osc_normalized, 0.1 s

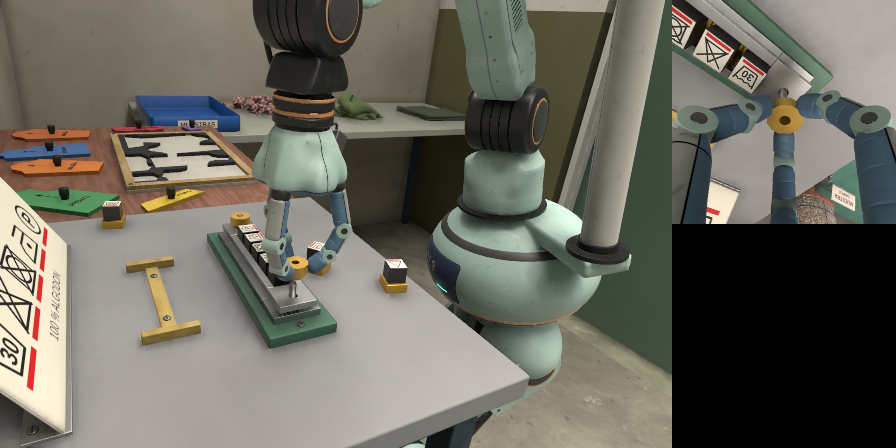R 383 326 82, 0 0 -100, -44 90 0, 22, tips 0 -18 146, 17 10 146, -17 10 146. Base. Camera 443 774 323, -20 -90 -39, -98 19 8

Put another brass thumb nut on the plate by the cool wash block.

[0.002, -0.002, -0.009, 0.000, 0.000, 0.000, 0.90, 0.000, 0.000, 0.000, 0.000, 0.000, 0.000, 0.000, 0.000, 0.000, 0.000, 0.000, 0.000]
